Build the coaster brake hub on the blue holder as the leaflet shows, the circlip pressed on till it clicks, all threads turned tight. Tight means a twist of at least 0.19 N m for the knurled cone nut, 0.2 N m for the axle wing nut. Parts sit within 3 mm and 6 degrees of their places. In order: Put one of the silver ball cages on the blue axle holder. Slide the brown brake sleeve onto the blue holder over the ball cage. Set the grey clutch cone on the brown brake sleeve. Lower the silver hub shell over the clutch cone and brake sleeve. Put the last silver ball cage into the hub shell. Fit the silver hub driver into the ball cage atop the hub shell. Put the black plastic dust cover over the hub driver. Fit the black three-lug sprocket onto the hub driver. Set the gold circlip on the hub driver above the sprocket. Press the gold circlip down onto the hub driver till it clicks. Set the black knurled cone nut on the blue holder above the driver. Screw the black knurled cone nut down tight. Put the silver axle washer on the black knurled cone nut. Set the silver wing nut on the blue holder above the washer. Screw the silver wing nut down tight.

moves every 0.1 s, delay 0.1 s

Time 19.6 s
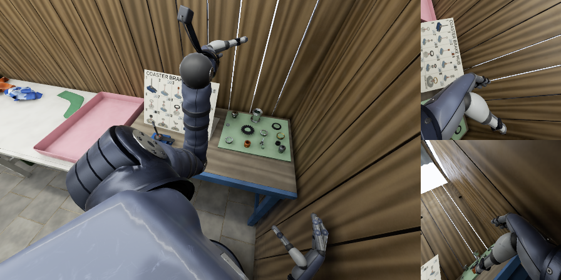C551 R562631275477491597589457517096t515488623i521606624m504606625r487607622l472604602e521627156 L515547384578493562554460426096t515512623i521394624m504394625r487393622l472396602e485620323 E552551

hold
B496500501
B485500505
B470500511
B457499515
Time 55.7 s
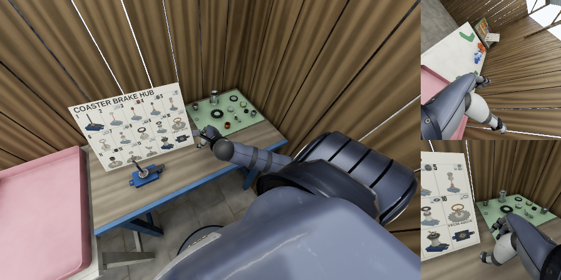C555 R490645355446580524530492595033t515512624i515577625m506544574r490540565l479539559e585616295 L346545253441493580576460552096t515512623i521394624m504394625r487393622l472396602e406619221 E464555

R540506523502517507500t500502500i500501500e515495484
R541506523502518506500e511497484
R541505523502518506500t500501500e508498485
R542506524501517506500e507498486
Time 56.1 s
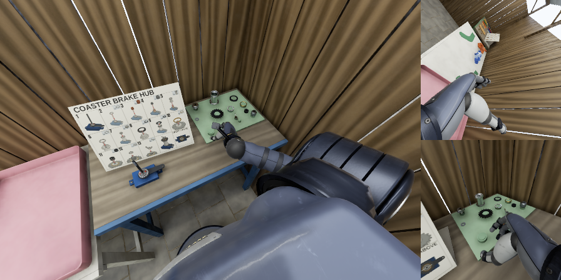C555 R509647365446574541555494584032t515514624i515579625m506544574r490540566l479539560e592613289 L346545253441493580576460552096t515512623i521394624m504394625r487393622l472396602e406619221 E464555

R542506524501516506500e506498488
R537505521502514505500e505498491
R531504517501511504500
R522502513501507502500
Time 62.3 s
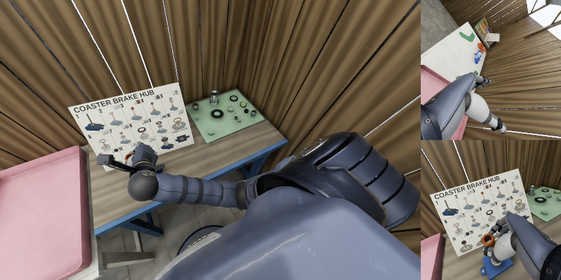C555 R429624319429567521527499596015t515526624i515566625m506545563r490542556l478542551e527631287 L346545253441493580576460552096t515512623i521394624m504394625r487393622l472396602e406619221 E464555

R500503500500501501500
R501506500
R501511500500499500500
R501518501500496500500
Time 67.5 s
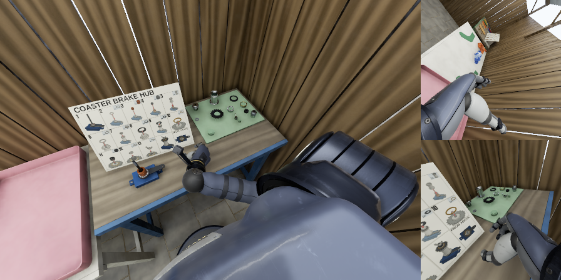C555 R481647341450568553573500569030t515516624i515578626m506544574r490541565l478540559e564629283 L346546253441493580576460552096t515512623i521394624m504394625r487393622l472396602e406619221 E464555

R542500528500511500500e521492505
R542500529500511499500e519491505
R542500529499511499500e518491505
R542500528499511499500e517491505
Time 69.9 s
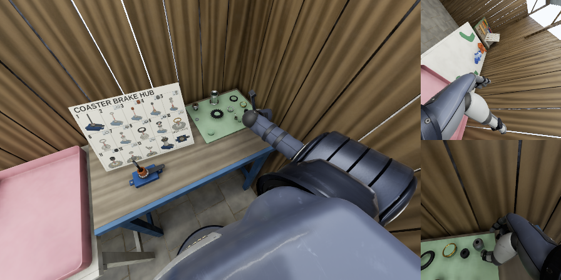C555 R563650399493571570599499511030t515516624i515578626m506544574r490541565l478540559e587614297 L346546253441493580576460552096t515512623i521394624m504394625r487393622l472396602e406619222 E464555

R498513514
R498511512t500505500i500495500
R499509509t500504500i500494500
R499507506t500504500i500494500
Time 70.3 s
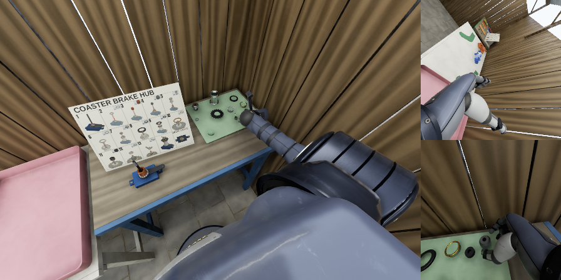C555 R562656405493571570599499510023t515520624i515573626m506544574r490541565l478540559e582615301 L346546253441493580576460552096t515512623i521394624m504394625r487393622l472396602e406619221 E464555

R500503503i500494500
Rt500504500i500494500
Rt500504500i500496500
Rt499500500i500497499
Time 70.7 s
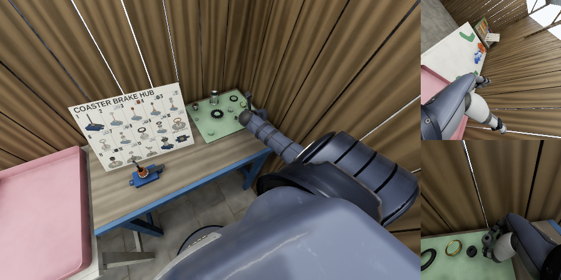C555 R562658407493571570599499511016t515524624i515567626m506544574r490541565l478540559e580616302 L346546253441493580576460552096t515512623i521394624m504394625r487393622l472396602e406619221 E464555

Rt500508498i501490497m500500499r500500499l500500499
Rt501516496i502482494m500500497r500500497l500500497
Rt502522494i503479493l501500497
Rm500500497r500500497
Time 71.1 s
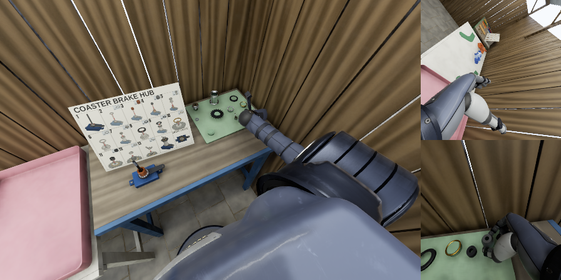C555 R562658407493571570599499510015t515524624i515565625m506544572r490541563l478540558e580616302 L346546253441493580576460552096t515512623i521394624m504394625r487393622l472396602e406619221 E464555

Rt502522494i503479493m500500497r500500497l501501498
Rm500500497l500500498
R500498500m500500497r500500497l500500498
R500489500m500500497l500500498e505496503
R498479499i504479493m500500497r500501497l500501498e508494503
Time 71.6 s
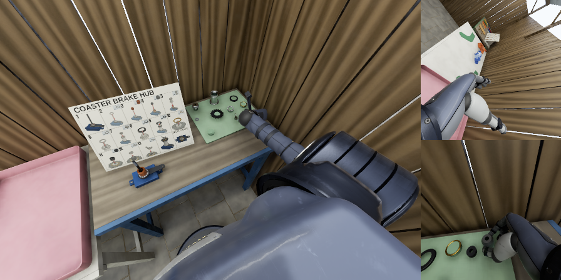C555 R562657407493571570599499510014t515525624i515564625m507544568r490541559l479540554e581616302 L346546253441493580576460552096t515512623i521394624m504394625r487393622l472396602e406619221 E464555

R486476490500498500500e506497499
R473478480500494500500m500500497l500501498e505500494
R463484474500491500500r499501499e504502490
R459489472501488500500e503503490
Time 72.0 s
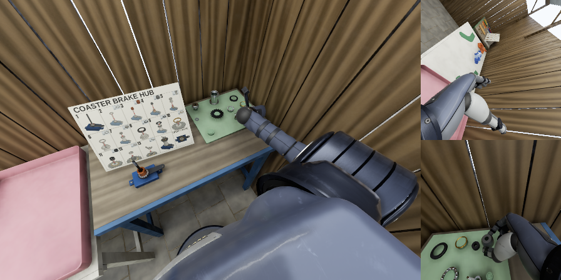C555 R554647401489571570599499516014t514525624i517564626m507544565r491541557l478541552e583614301 L346545253441493580576460552096t515512623i521394624m504394625r487393622l472396602e406619221 E464555

R458491470501485500500t503522493m500501499r499501499l500501499e505502490
R458491470500484500500e506500491
R458491471500483500500e505499493
R458492471500483500500e504500495
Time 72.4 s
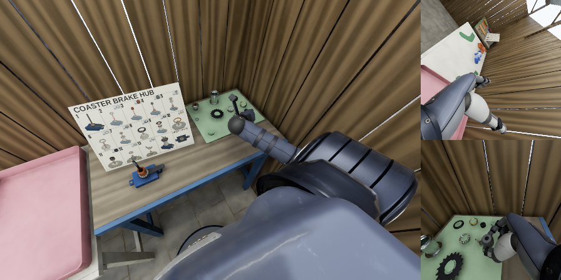C555 R534643388474571566593499538014t514525624i517565626m507545563r490542556l478542551e585615297 L346545253441493580576460552096t515512623i521394624m504394625r487393622l472396602e406619221 E464555

R458491470500483500500e502500497
R458491471500482500500e500500498
R458491471500482501500t504521494r500501500e498501499
R458491471499483501500e496503501
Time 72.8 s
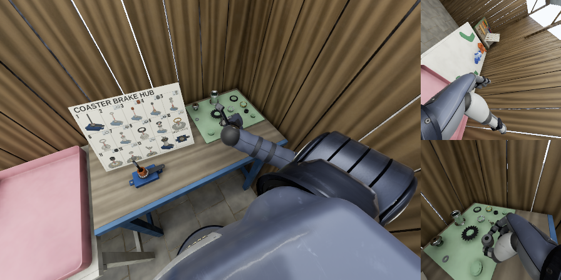C555 R515640375458571557579498561014t514525624i517565626m507545563r490542556l478542551e586615295 L346546253441493580576460552096t515512623i521394624m504394625r487393622l472396602e406619221 E464555

R458491471500483500500e493503503
R458491471500482500500e491504504
R458491472500482500500e489505505
R457491472500483501500e486506506
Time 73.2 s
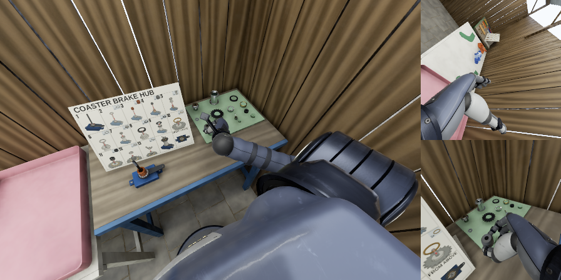C555 R496635362445571544561499579015t516525624i517565626m507545563r490543556l478542551e583617296 L346546253441493580576460552096t515512623i521394624m504394625r487393622l472396602e406619221 E464555

R457491471500483501500e484506506
R458491471500482500500e482506507
R458491472500482500500e480506508
R457491472499483500500e477506508
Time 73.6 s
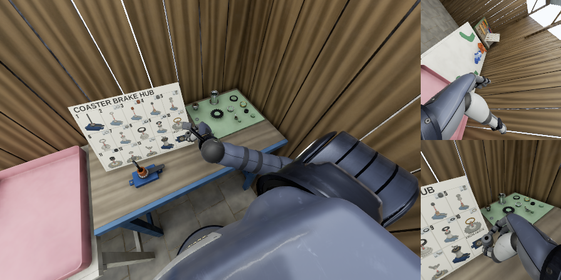C555 R476631349435571528538498592015t516525624i517565626m507545563r490543556l478542551e576620299 L346545253441493580576460552096t515512623i521394624m504394625r487393622l472396602e406619221 E464555

R457491472499483500500e475506508
R457491471500483501500e474505508
R457491471500483501500e472505508
R458490472500484500500e468505507
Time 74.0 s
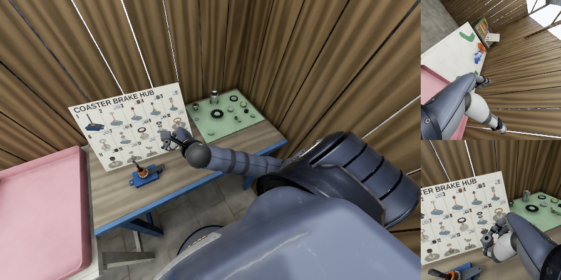C555 R456628335430571510513499599015t516525624i517565626m507545563r490543556l478542551e564623303 L346546253441493580576460552096t515512623i521394624m504394625r487393622l472396602e406619221 E464555

R458490472500487500500e463506504
R459492473500490500500e461505501
R463496478500494500500e464504497
R469499484e470503495
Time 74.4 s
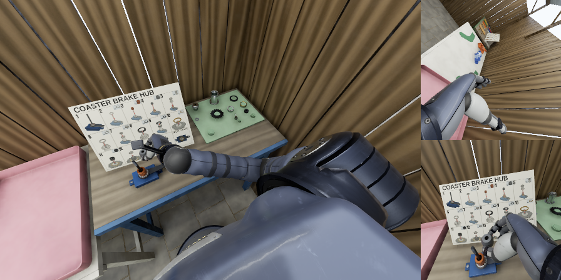C555 R438624323430571498495499600015t516525624i517565626m507545563r490543556l478542551e548625305 L346546253441493580576460552096t515512623i521394624m504394625r487393622l472396602e406619221 E464555

R478500490500499501500e478502496
R487501494
R494500498
hold
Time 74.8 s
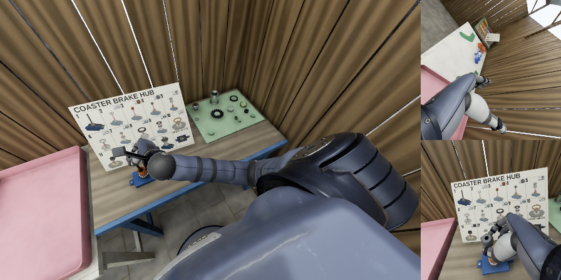C555 R429625319429571497494499600015t516525624i517565626m507545563r490543556l478542551e538626303 L346546253441493580576460552096t515512623i521394624m504394625r487393622l472396602e406619221 E464555

hold
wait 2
R502501499
R502503499499501500500t504521494i502479492
R502506500
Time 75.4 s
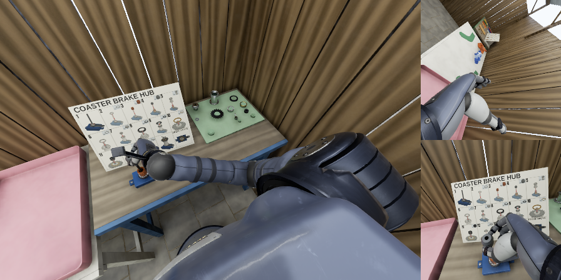C555 R429625319429571497494499600015t516525624i517565626m507545563r490543556l478542551e538626303 L346546253441493580576460552096t515512623i521394624m504394625r487393622l472396602e406619221 E464555

R501511500
R500519500
R500526499
R501530500500499500500t500522494e511502496
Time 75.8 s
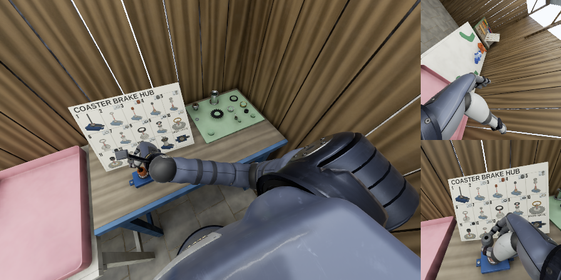C555 R429630319429571497495500600015t518525624i515564625m507545563r490543556l478542551e540627301 L346546253441493580576460552096t515512623i521394624m504394625r487393622l472396602e406619221 E464555

R500531500e510501497
R500526500e507501496
R500519500e505501496
R501513500
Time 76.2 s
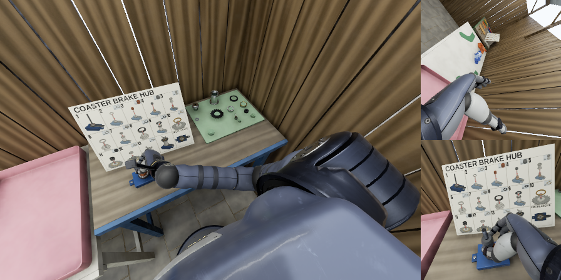C555 R429643319429571496494500600015t517525624i515564625m507545563r490543556l478542551e544628299 L346546253441493580576460552096t515512623i521394624m504394625r487393622l472396602e406619221 E464555

R501508499
R500504500
hold
hold
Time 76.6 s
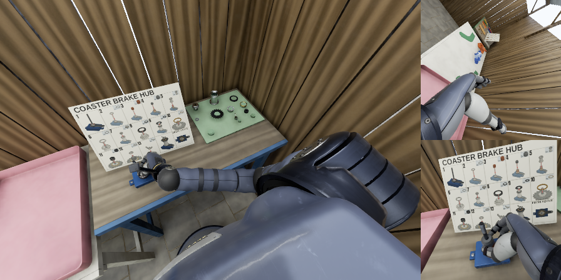C555 R429647319429570496494500600015t517525624i515564625m507545563r490543556l478542551e545628298 L346546253441493580576460552096t515512623i521394624m504394625r487393622l472396602e406619221 E464555

R500500500500501500500t500517495i502484495
R500500499500502500500t500506499i501495499
R500500499500502500500t500499500i500501500
Rt500498500i500502500
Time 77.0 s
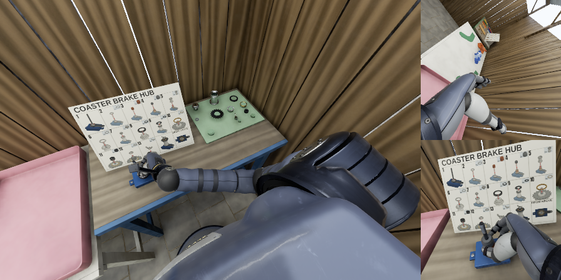C555 R429647319429571497495499600015t517524624i515565625m507545563r490543556l478542551e544629297 L346546253441493580576460552096t515512623i521394624m504394625r487393622l472396602e406619221 E464555

Rt501497500i500503500
Rt501496500i500504500
Rt499494500i500508500m500499505r500498503l501498502
Rt498497500m500498507r500499503l500499503
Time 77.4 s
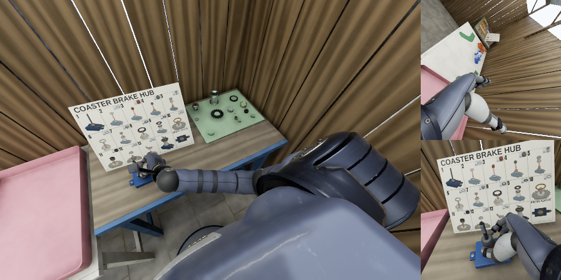C555 R429647319429571498496499600021t517521624i515568626m507545563r490543556l478542551e544629296 L346546253441493580576460552096t515512623i521394624m504394625r487393622l472396602e406619221 E464555

Rm500498508r500498507l501498506
Rm500500506r500500504l500499503
R507497501r500500504l501498503
R517493501m500501502r500500502l501499503
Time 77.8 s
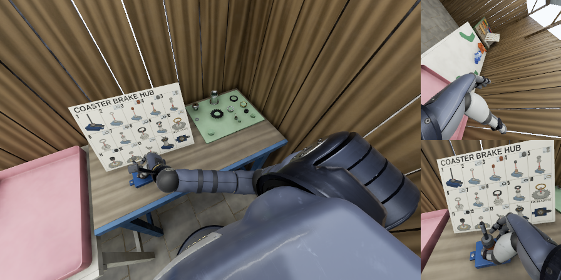C555 R429647319429571498496499600026t515518624i515575626m507543572r490541562l478540556e544629296 L346546253441493580576460552096t515512623i521394624m504394625r487393622l472396602e406619221 E464555

R527490503500501500500t500492500i500509500r500500502
R534489506t500491500r500500502l500500502e531494507
R540493514501504500500r500499501e536491508
R543498523501507500500r500499501e539489504
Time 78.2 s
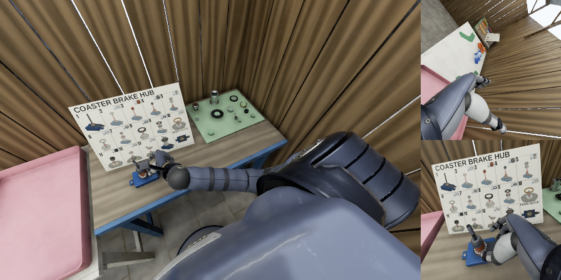C555 R440643321429571498497499600035t515512625i515582626m507544574r490541565l479539559e554627298 L346546253441493580576460552096t515512623i521394624m504394625r487393622l472396602e406619221 E464555

R543501529500510501500e537488502
R541502533500512501500e532488501
R539503535501513501500e528489500
R539503536501513501500e525489499
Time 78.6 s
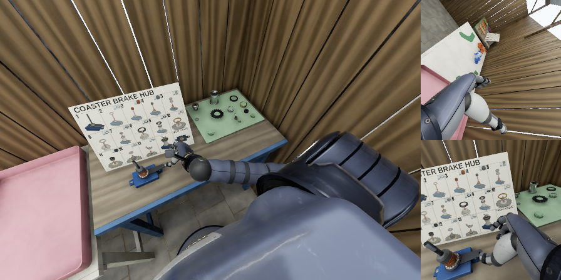C555 R459643333429570509512499599040t515509624i515584626m507544574r490540566l479539559e570622299 L346546253441493580576460552096t515512623i521394624m504394625r487393622l472396602e406619221 E464555

R538503537500514501500e523489500
R538502537500514501500e520489501
R536502538501514501500e517489502
R534503540501513501500
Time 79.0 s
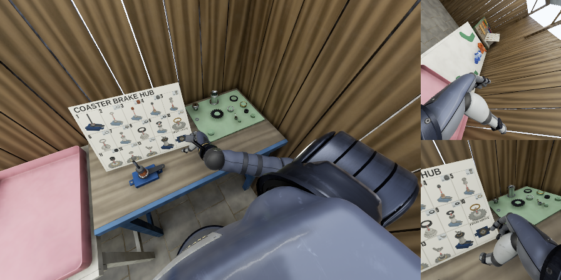C555 R476644350431568524531499595040t515509624i515584626m507544574r490540566l479539559e581617299 L346546253441493580576460552096t515512623i521394624m504394625r487393622l472396602e406619221 E464555

R532502542501513501500
R530502543501513501500e505494506
R528502545501512500500e502494510
R526502546500512500500e498496510
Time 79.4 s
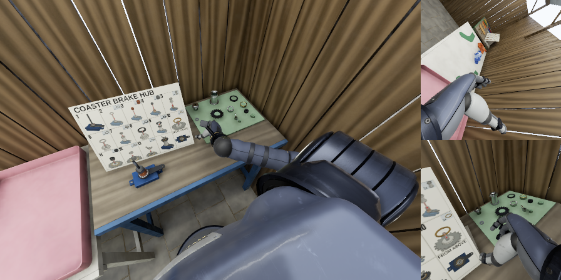C555 R491645368436567538549498587040t515509624i515584626m507544574r490540566l479539559e585613301 L346546253441493580576460552096t515512623i521394624m504394625r487393622l472396602e406619221 E464555

R525502546500512501500e495498510
R525501546501512501500e493499511
R525502547501511501500e491499512
R524502547500511501500e488499513
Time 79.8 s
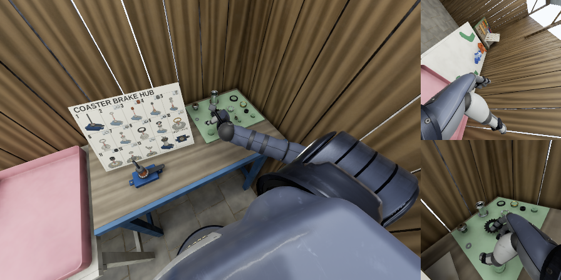C555 R503646389443566549564499577040t515509624i515584626m507544574r490540566l479539559e584612306 L346545253441493580576460552096t515512623i521394624m504394625r487393622l472396602e406619221 E464555

R522501547500510500500e486499515
R520501547501509500500e484498516
R518501543501507501500e484498516
R514501535500506500500e486498514
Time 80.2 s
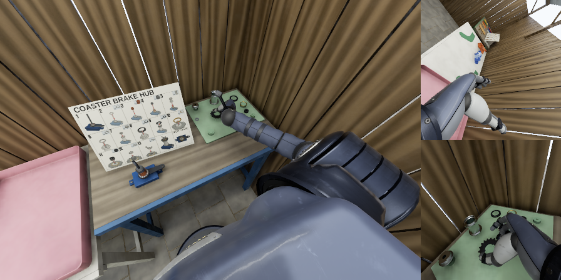C555 R514647411450565557575499566040t515509624i515584626m507544574r490540566l479539559e578611312 L346546253441493580576460552096t515512623i521394624m504394625r487393622l472396602e406619221 E464555

R510501526500504500500e488498511
R506500517500502500500
R504500509
R501500503
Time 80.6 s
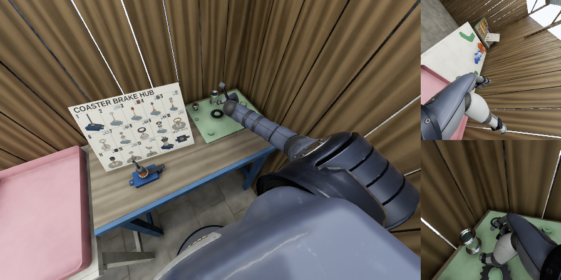C555 R519647423453565560579500562040t515509624i515584626m507544574r490540566l479539559e573610317 L346546253441493580576460552096t515512623i521394624m504394625r487393622l472396602e406619221 E464555

hold
hold
R499501501
R495505506
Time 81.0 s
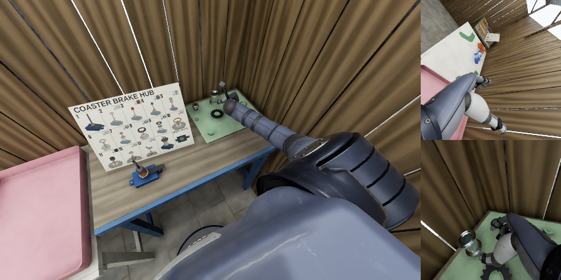C555 R519647424453565560579499562040t515509624i515584626m507544574r490540566l479539559e572610318 L346546253441493580576460552096t515512623i521394624m504394625r487393622l472396602e406619221 E464555

R490509511
R486513514500501500500
R486513516
R487510514
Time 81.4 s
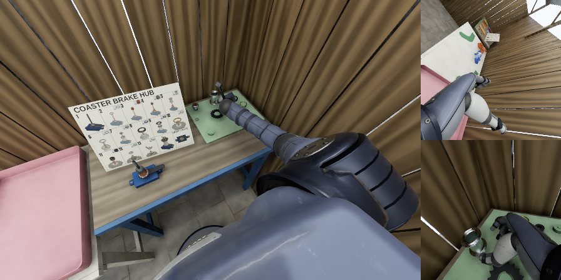C555 R514652429454565561579499561040t515509624i515584626m507544574r490540566l479539559e565611320 L346546253441493580576460552096t515512623i521394624m504394625r487393622l472396602e406619221 E464555

R489507511t500505500i500496500
R491505510
R492503511t500505500i500495500
R492503510t500504500i500495500
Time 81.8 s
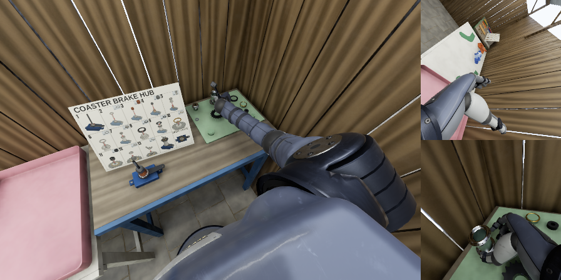C555 R510655435454565561579499561034t515513624i515580626m507544574r490540566l479539559e556611323 L346546253441493580576460552096t515512623i521394624m504394625r487393622l472396602e406619221 E464555

R493502507t500503500i500495500
R496501504t500503500i500494500
Rt500504500i500494500
Rt500504500i500494500
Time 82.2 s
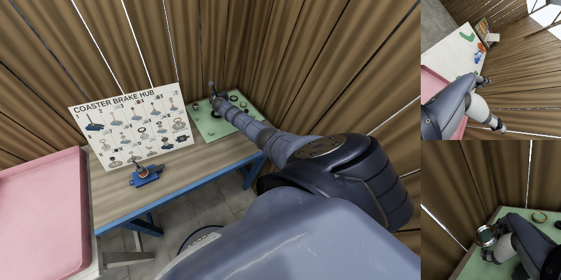C555 R507656438454565561579499561027t515517624i515574626m507544574r490540566l479539559e551610326 L346546253441493580576460552096t515512623i521394624m504394625r487393622l472396602e406619221 E464555

R501500499t500504500i500494500
Rt499500500i500498500
Rt500511498i501489497m500500499r500500499l500501499
Rt501522495i503479494m500500497r500500497l501501498
Rt502529492i504472490l501501497
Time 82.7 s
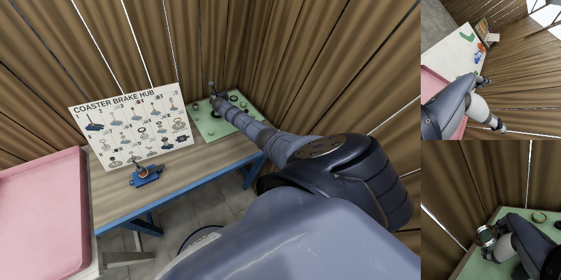C555 R508656438454565561579499561023t515519625i515570626m507544573r490540566l478539559e551610326 L346546253441493580576460552096t515512623i521394624m504394625r487393622l472396602e406619221 E464555

Rm500500497r500500497
Rt503530491i505472490m500500497r500500497l500500498
Rm500500497l500500498
Rm500500497r500500497l500500498
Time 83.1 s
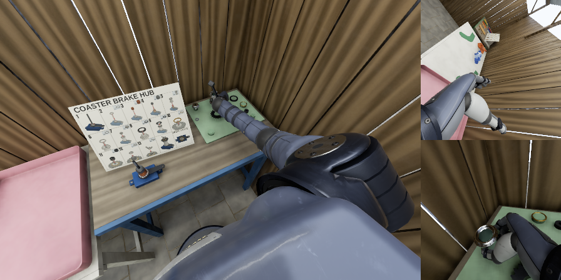C555 R508656438454565561579499561021t515521624i515569625m507544570r490540562l479540556e551610326 L346546253441493580576460552096t515512623i521394624m504394625r487393622l472396602e406619221 E464555

R500498500
R500488500t503528492i500471489m500500497r500501497l500501498e508497502
R500478497e514496502
R498475483501498500500t506528491m500500497r500501498l500501498
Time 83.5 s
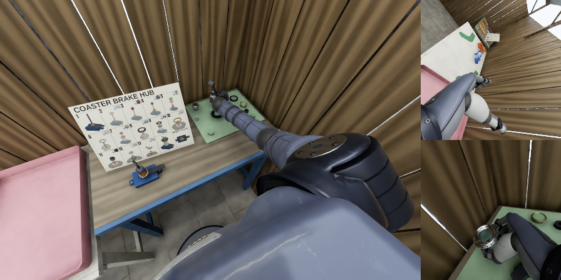C555 R508654437454565561579499561020t513521624i517569626m507544566r490540559l479540554e552610326 L346546253441493580576460552096t515512623i521394624m504394625r487393622l472396602e406619221 E464555

R495478465501496500500
R493483453500496500500
R491487448500495501500i505472490m500501499r500501499l500501499
R488490448500493501500e529504480
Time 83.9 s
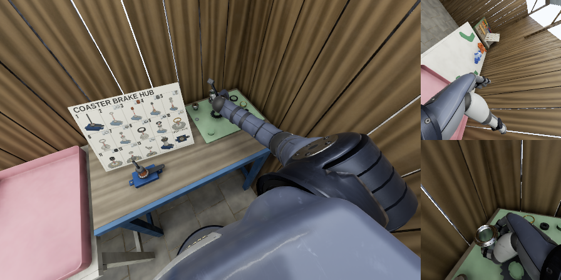C555 R505645424452565559577499564020t516521624i514569625m507544563r490541557l478541552e563612320 L346545253441493580576460552096t515512623i521394624m504394625r487393622l472396602e406619221 E464555

R486490449500491500500e526500483
R484490449500490500500e523500484
R483490449500490500500e520500485
R483489449500490500500e517500487
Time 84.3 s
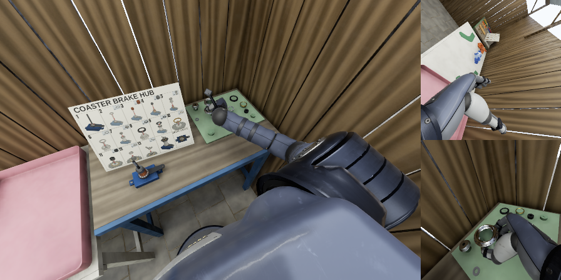C555 R499641401445565553568499573021t516521624i514569625m507545563r490542556l478542551e575613312 L346546253441493580576460552096t515512623i521394624m504394625r487393622l472396602e406619221 E464555

R482489449500489501500e515499487
R482489450500489501500e512500488
R482489451500490500500t502529492r499501499e509501489
R479489451500489500500e504502491
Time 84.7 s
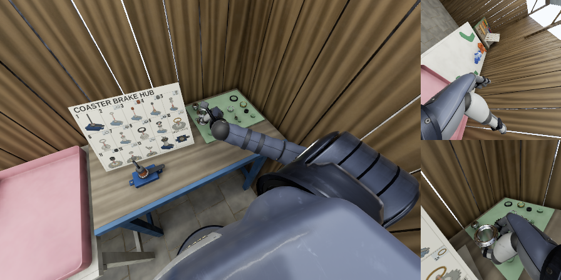C555 R491637379437564543556499583021t516521624i514569625m507545563r490542556l478542551e581613306 L346546253441493580576460552096t515512623i521394624m504394625r487393622l472396602e406619221 E464555

R475488453500488500500e500504493
R472488455500488500500e494507496
R469487458500488501500e488509498
R466487461500487501500e483510500
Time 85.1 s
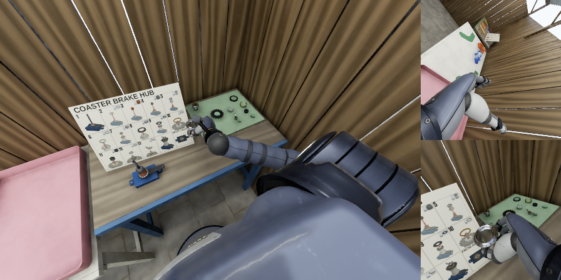C555 R480632358431565532542499591021t515521624i514569625m507545563r490543556l478542551e580615303 L346546253441493580576460552096t515512623i521394624m504394625r487393622l472396602e406619221 E464555

R464486463500486500500e478510502
R462486464500486500500e474510503
R461486465500487500500e470510504
R460486467500487500500e466510504
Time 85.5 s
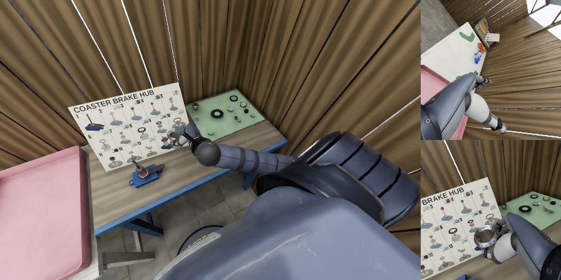C555 R464626341426565518523499597021t515521624i514569625m507545563r490543556l478542551e571620303 L346546253441493580576460552096t515512623i521394624m504394625r487393622l472396602e406619221 E464555

R458486470500487501500e463509504
R456487475500490501500e457508504
R455488480500492500500e453506503
R460494483e458505498
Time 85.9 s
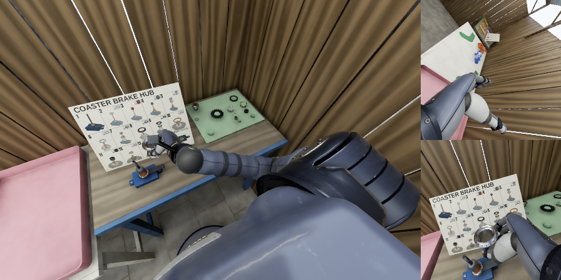C555 R445620327423564505505499600021t515521624i514569625m507545563r490543556l478542551e554624305 L346546253441493580576460552096t515512623i521394624m504394625r487393622l472396602e406619221 E464555

R468499484e466504494
R478500487
R487500492
R495500496
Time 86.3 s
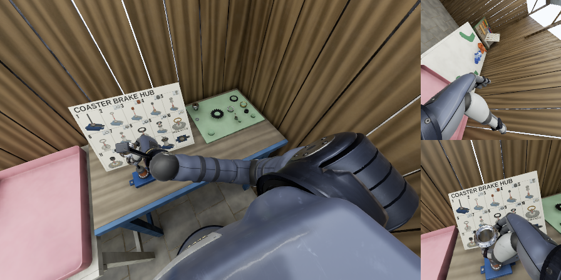C555 R430619320424565502501499600021t515521624i514569625m507545563r490543556l478542551e538626303 L346546253441493580576460552096t515512623i521394624m504394625r487393622l472396602e406619221 E464555

hold
hold
R500499500500499500500
R500499500
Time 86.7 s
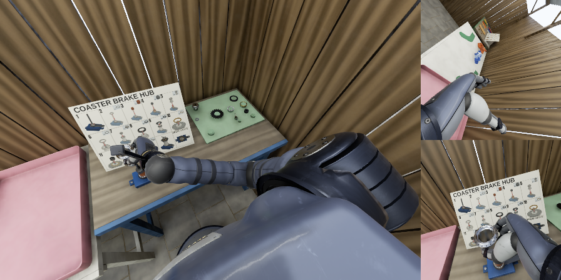C555 R429620319424564502502499600021t515521624i514569625m507545563r490543556l478542551e536626302 L346546253441493580576460552096t515512623i521394624m504394625r487393622l472396602e406619221 E464555

hold
hold
R502500500500501500500
R503501500
R502505499500501501500
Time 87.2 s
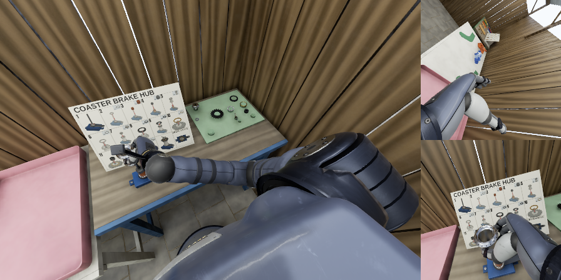C555 R429620320424565502501499600021t515521624i514569625m507545563r490543556l478542551e537626303 L346546253441493580576460552096t515512623i521394624m504394625r487393622l472396602e406619221 E464555

R501510500
R500518500500500500500
R500524499
R500530500e512502497
